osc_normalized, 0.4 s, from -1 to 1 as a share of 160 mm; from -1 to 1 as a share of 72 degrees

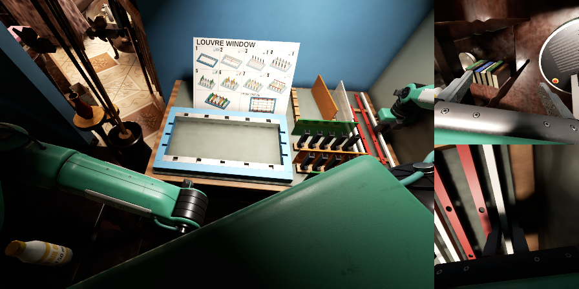R 333 -863 26, 0 0 -100, -49 -87 0, 18. L 298 65 90, 16 46 -87, -66 -61 -44, 110. Base. Head -24 56. Camera 120 -33 712, 52 -22 -83, -40 -92 0

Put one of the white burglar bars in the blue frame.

[0.001, -0.004, 0.001, 0.000, 0.000, 0.000, 1.00, 0.000, 0.000, 0.000, 0.000, 0.000, 0.000, -1.00, 0.000, 0.000, 0.000, 0.000, 0.000]
